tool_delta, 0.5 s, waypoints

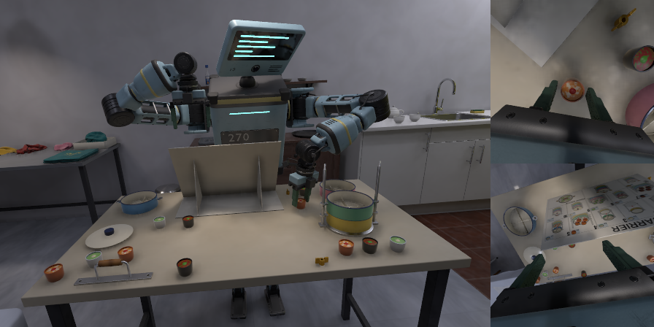R -200 123 937, -1 100 0, 100 1 6, 110. L 195 438 919, -8 99 12, 82 0 57, 55. Base. Camera 1287, -1 29 96, 100 5 0

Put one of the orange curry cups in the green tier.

R500500500 L501500490500500500481 B500500500
